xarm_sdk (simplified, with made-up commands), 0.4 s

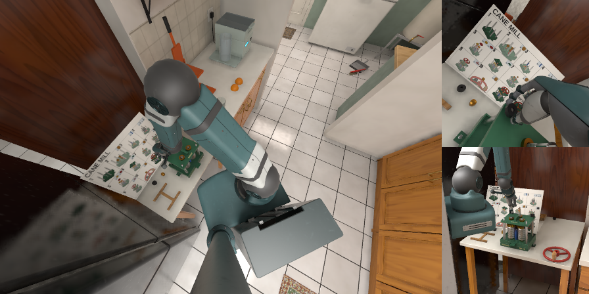R 395 327 186, 0 0 -100, 74 67 0, 0, tips 1 36 125, 29 59 125, 7 43 74. Base. Camera -2 151 929, 41 -15 -90, -35 -94 0
arm.set_servo_cartesian([395.2, 326.5, 186.4, -180.0, 0.0, 132.4])
arm.set_gripper_position(4)
arm.move_thumb(1.1, 35.5, 124.7)
arm.move_index(28.9, 58.5, 124.9)
arm.move_middle(6.6, 43.4, 74.0)
base.move(0.0, 0.0, 0.0)

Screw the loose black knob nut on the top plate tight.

arm.set_servo_cartesian([395.2, 326.8, 186.3, -179.9, 0.1, 132.3])
arm.set_gripper_position(0)
arm.move_thumb(14.7, 41.8, 122.4)
arm.move_index(21.2, 52.4, 121.5)
arm.move_middle(6.6, 43.3, 73.7)
base.move(-0.1, 0.0, 0.0)
